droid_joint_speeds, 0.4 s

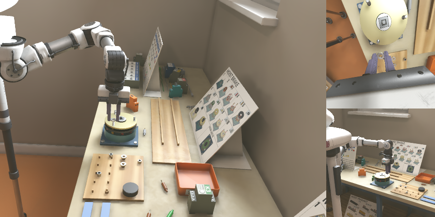R joints -34 108 85 111 71 88 13, 655 -185 132, 1 -1 -100, 100 -1 1, 20. Torso joints 607. Base. Camera 692 -1167 684, 13 88 -45, 99 -9 11

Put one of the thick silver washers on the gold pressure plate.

[-0.15, -0.06, 0.04, 0.10, 0.07, -0.05, 0.07, 0.84, 0.000, 0.000, 0.000, 0.000]
